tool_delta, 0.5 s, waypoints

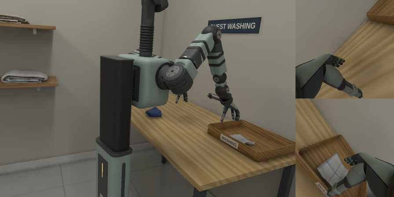R 483 413 1199, 0 100 -1, 88 1 47, 81, tips 13 -10 103, 18 86 105, 4 90 105, -11 90 102. L 262 411 1518, 0 100 0, -80 -1 -60, 81, tips 13 11 103, 17 -88 104, 3 -90 106, -11 -90 102. Base. Camera 548, 2 26 97, 100 -6 0

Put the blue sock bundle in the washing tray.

R501501500500500500500i500502500m500500500r500500500 L499499501500500500499t499500500i500499500m500500500r500500501 B482601484
